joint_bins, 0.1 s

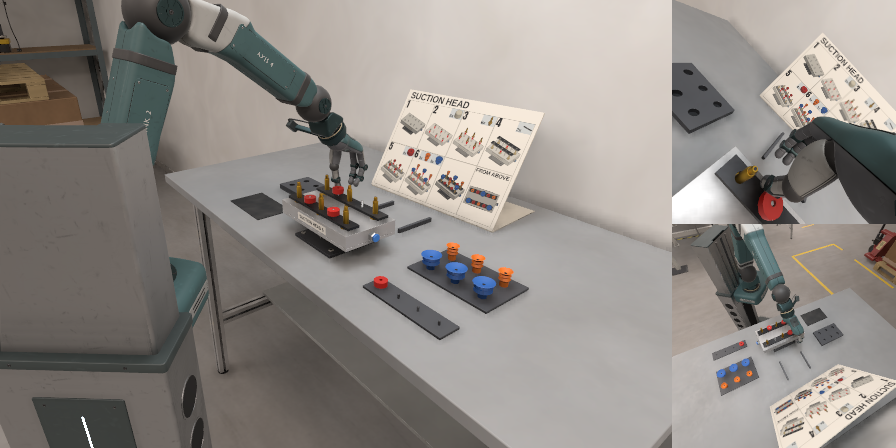R joints 44 13 113 17 0, 453 -361 105, 0 0 -100, 72 -70 0, 30, tips 22 25 125, 24 70 126, 6 70 125. Torso joints 529. Base. Camera -640 -385 511, 90 4 -43, 4 -100 -1

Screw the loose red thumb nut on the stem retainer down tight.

131 128 128 128 127 65 127 129 127 128 128 128 128 128 128 128 128 128 128
